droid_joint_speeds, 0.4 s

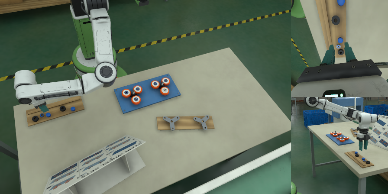R joints 5 69 86 93 -69 -95 -14, 605 -391 101, -1 0 -100, 99 12 0, 33. Torso joints 461. Base. Camera 1234 -175 1041, -45 27 -85, 39 92 8

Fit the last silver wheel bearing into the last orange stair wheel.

[0.24, -0.12, 0.06, -0.36, 0.14, 0.20, 0.25, 0.65, 0.000, 0.000, 0.000, 0.000]
